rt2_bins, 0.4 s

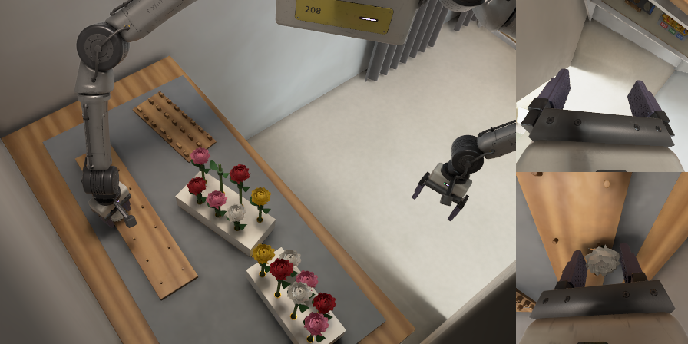R 439 -502 877, 0 0 -100, 91 -41 0, 54. L 253 338 956, 31 -14 -94, -42 -91 0, 94. Base. Camera 1001 1 2131, -53 -10 -84, -22 98 2

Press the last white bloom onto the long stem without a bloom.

0 128 128 128 128 128 128 125 128 128 128 128 128 128 0 128 128 128
